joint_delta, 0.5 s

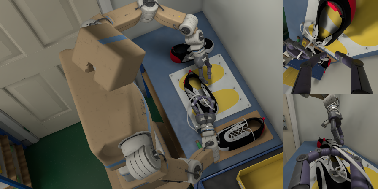R joints 27 11 -54 44 -30 50 97, 396 18 118, 28 96 7, 96 -29 0, 0, tips 0 -8 131, 0 5 131. L joints 70 24 -93 68 -47 11 -4, 460 87 118, 5 -57 -82, 73 58 -35, 20, tips 0 19 146, 0 -18 147. Torso joints 620. Base. Camera 51 -580 1660, 5 43 -90, 92 -37 -12

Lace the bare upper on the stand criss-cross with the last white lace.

R522461458403524558498500t500506496i500490494 L500500500500500500500499t500500500i500499500 B500500500
